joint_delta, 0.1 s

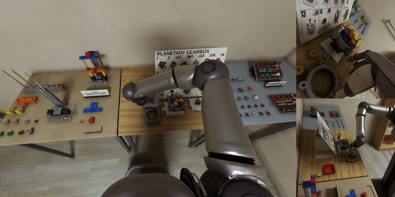R joints 102 13 57 98 92 95 -9, 433 -51 100, 1 0 -100, 0 -100 0, 62, tips 13 -11 103, 13 89 103, 5 37 65, -8 34 58. Torso joints 808. Base. Camera 122 -6 668, 55 -4 -83, -7 -100 0

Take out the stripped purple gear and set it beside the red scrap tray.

R500500500500500500500499t500500500i500500500m500500498r500500498
